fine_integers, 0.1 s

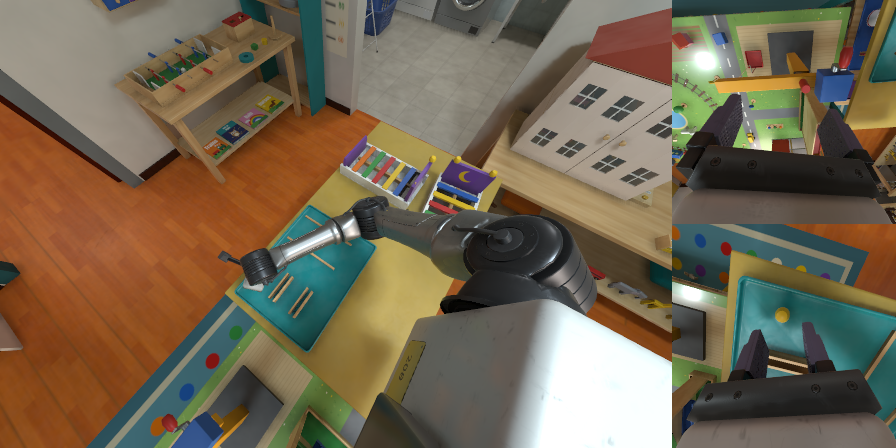R 488 -45 82, 31 13 -94, 38 -92 0, 44. L 349 384 329, 8 -5 -100, -28 -96 2, 94. Base. Head -57 64. Camera 194 -51 795, 24 -36 -90, -84 -55 0
48758,-4493,8211,-29743,-5934,-5154,4355,34893,38376,32892,30722,-4396,1403,9400,0,0,0,-9926,11246

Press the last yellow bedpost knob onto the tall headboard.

48841,-4089,7508,-29628,-6131,-5239,4355,34891,38334,32880,30710,-4393,1406,9400,9,3,-2,-9907,11247
